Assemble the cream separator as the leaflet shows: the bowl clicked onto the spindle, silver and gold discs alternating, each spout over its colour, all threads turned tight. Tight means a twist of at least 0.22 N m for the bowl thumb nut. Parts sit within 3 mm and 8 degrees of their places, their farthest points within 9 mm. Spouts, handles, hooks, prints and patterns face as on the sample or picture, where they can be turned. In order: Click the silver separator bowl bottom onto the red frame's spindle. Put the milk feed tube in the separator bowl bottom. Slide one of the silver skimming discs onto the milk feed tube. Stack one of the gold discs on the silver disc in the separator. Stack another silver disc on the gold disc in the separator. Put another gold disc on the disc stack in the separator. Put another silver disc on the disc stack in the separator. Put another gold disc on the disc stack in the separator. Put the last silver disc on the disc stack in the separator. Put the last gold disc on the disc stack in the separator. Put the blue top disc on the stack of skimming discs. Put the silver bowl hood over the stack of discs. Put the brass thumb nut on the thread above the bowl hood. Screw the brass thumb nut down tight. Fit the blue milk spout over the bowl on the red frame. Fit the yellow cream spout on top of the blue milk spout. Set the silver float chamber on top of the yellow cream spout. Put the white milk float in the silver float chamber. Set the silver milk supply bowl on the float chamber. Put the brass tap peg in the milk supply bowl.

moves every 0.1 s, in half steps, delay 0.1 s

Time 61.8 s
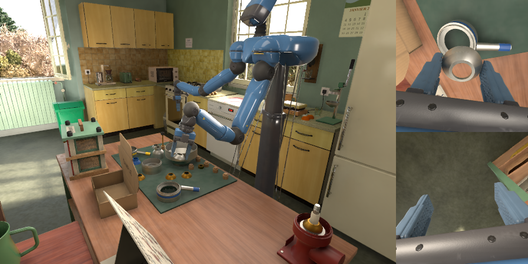C520 R455626770500600500515500401094e513572716 L482616494476596486596525509058e553603538

L572492423490498499500
L574492423490500497500
L574490423491500495500
L576492425493498495500
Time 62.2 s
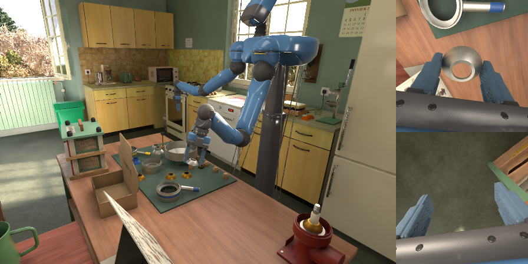C520 R455626770500600500515500401094e513572716 L497614478477595480597525507058e558604535

L576492427493498495500
L576492427493500495500
L578492427493500493500
L580492429495500491500
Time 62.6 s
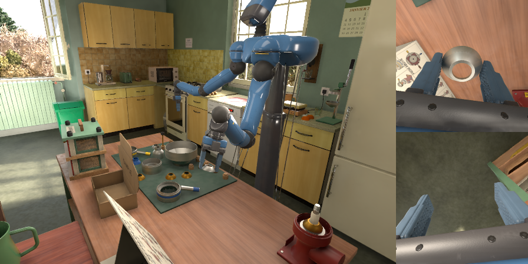C520 R455626770500600500515500401094e513572716 L516612460481595474597521506058e564603528

L581492432495498491500
L583492432495498491500
L583492432497500492500
L583492434499500492500
